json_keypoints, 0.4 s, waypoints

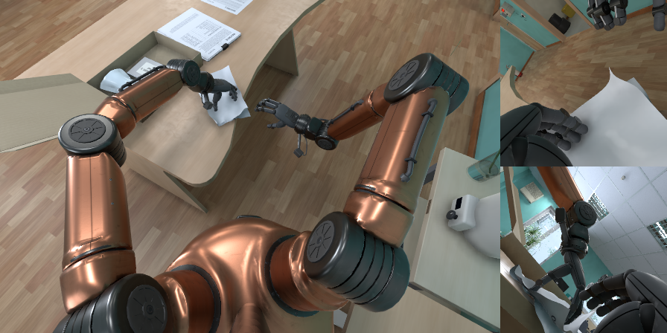R 501 -190 779, 55 57 -61, 43 44 79, 66, tips 12 0 105, 18 79 105, 3 79 105, -10 80 102. L 609 -80 762, 1 -1 -100, -39 92 -2, 66, tips 11 0 105, 17 -79 105, 4 -79 105, -11 -79 102. Camera 40 -17 1401, 43 -12 -90, -26 -97 0
{"right": {"points": [434.9, -257.7, 852.5, 482.3, -208.6, 744.8, 519.1, -170.7, 812.6], "thumb": [12.5, 0.0, 104.9], "index": [17.6, 78.5, 105.2], "middle": [3.3, 78.7, 105.2], "ring": [-10.4, 79.6, 101.7]}, "left": {"points": [607.9, -78.0, 882.3, 592.3, -40.0, 761.6, 626.4, -119.3, 763.1], "thumb": [10.9, 0.2, 104.7], "index": [17.5, -78.7, 105.3], "middle": [3.7, -78.7, 105.3], "ring": [-10.6, -79.2, 102.0]}}

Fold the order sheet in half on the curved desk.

{"right": {"points": [447.2, -263.3, 859.5, 491.7, -215.3, 750.1, 528.8, -175.3, 816.7], "thumb": [12.6, -0.3, 105.0], "middle": [3.3, 78.9, 104.9], "ring": [-10.4, 79.5, 101.7]}, "left": {"points": [603.4, -75.1, 878.7, 580.8, -41.0, 757.9, 629.2, -112.8, 759.6], "thumb": [13.1, 0.1, 104.8], "index": [17.4, -78.5, 105.3], "middle": [3.5, -78.8, 105.7], "ring": [-10.2, -79.5, 101.9]}}
